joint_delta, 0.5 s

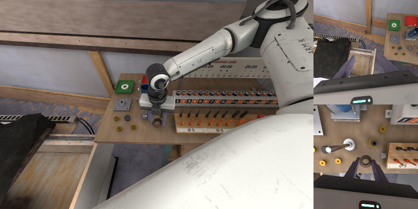R joints 108 38 -120 121 -86 67 113, 369 -152 46, -1 0 -100, -57 -82 1, 47. L joints 104 71 -64 118 -86 98 38, 449 307 323, 50 -10 -86, -18 -98 1, 85. Torso joints 344. Base. Head -26 50. Camera 139 -34 489, 57 -29 -77, -45 -90 0

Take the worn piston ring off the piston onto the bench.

R473495486495464480513490 L501498500494499506500500 B500500500
